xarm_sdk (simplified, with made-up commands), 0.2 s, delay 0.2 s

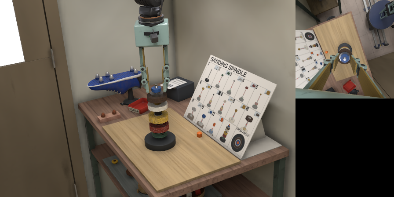R 837 282 263, 0 0 -100, -88 47 0, 49. Camera 225 -1036 858, 36 84 -41, 90 -43 -8
arm.set_servo_cartesian([837.1, 282.4, 262.6, -179.9, 0.2, -118.3])
arm.set_gripper_position(235)

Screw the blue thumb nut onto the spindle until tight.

arm.set_servo_cartesian([836.8, 282.5, 262.7, -179.9, 0.2, -81.2])
arm.set_gripper_position(236)
